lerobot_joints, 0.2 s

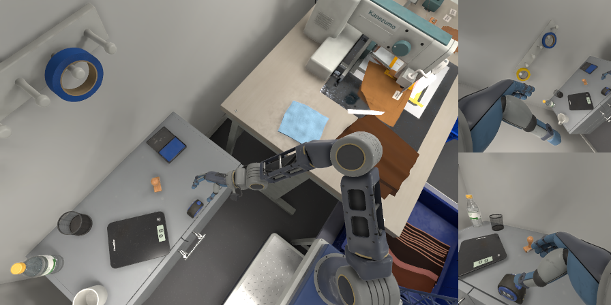R joints 45 59 40 116 -55 -25 45, 727 -87 957, 9 72 -69, 100 -5 8, 56, tips 13 5 105, 18 74 106, 4 73 106, -11 74 102. L joints 10 8 -9 34 13 102 -12, 568 196 1589, 0 0 -100, -100 0 0, 81, tips 13 10 103, 18 -89 104, 3 -89 105, -11 -90 102. Torso joints 622. Camera 605 51 1895, 14 -32 -94, -78 -61 9
{"right_j1.pos": 44.7, "right_j2.pos": 58.7, "right_j3.pos": 40.3, "right_j4.pos": 116.2, "right_j5.pos": -54.6, "right_j6.pos": -24.9, "right_j7.pos": 44.6, "right_grip.pos": 69, "right_thumb_x.pos": 12.7, "right_thumb_y.pos": 4.9, "right_thumb_z.pos": 104.7, "right_index_x.pos": 17.7, "right_index_y.pos": 73.6, "right_index_z.pos": 105.7, "right_middle_x.pos": 3.8, "right_middle_y.pos": 73.3, "right_middle_z.pos": 105.6, "right_ring_x.pos": -10.7, "right_ring_y.pos": 74.0, "right_ring_z.pos": 102.3, "left_j1.pos": 9.8, "left_j2.pos": 7.8, "left_j3.pos": -9.1, "left_j4.pos": 33.9, "left_j5.pos": 12.5, "left_j6.pos": 102.5, "left_j7.pos": -11.7, "left_grip.pos": 100, "left_thumb_x.pos": 12.6, "left_thumb_y.pos": 10.3, "left_thumb_z.pos": 103.3, "left_index_x.pos": 17.8, "left_index_y.pos": -89.0, "left_index_z.pos": 104.3, "left_middle_x.pos": 3.4, "left_middle_y.pos": -89.5, "left_middle_z.pos": 105.3, "left_ring_x.pos": -10.6, "left_ring_y.pos": -90.1, "left_ring_z.pos": 102.1, "t1.pos": 622.0}

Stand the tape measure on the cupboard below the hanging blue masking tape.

{"right_j1.pos": 47.6, "right_j2.pos": 63.3, "right_j3.pos": 42.7, "right_j4.pos": 114.8, "right_j5.pos": -60.6, "right_j6.pos": -20.9, "right_j7.pos": 48.8, "right_grip.pos": 70, "right_thumb_x.pos": 12.7, "right_thumb_y.pos": 4.7, "right_thumb_z.pos": 104.6, "right_index_x.pos": 17.7, "right_index_y.pos": 73.8, "right_index_z.pos": 105.7, "right_middle_x.pos": 3.8, "right_middle_y.pos": 73.5, "right_middle_z.pos": 105.6, "right_ring_x.pos": -10.7, "right_ring_y.pos": 74.2, "right_ring_z.pos": 102.3, "left_j1.pos": 9.7, "left_j2.pos": 7.8, "left_j3.pos": -9.1, "left_j4.pos": 34.0, "left_j5.pos": 12.4, "left_j6.pos": 102.4, "left_j7.pos": -11.8, "left_grip.pos": 100, "left_thumb_x.pos": 12.6, "left_thumb_y.pos": 10.3, "left_thumb_z.pos": 103.3, "left_index_x.pos": 17.8, "left_index_y.pos": -89.0, "left_index_z.pos": 104.3, "left_middle_x.pos": 3.4, "left_middle_y.pos": -89.5, "left_middle_z.pos": 105.3, "left_ring_x.pos": -10.6, "left_ring_y.pos": -90.1, "left_ring_z.pos": 102.1, "t1.pos": 622.1}
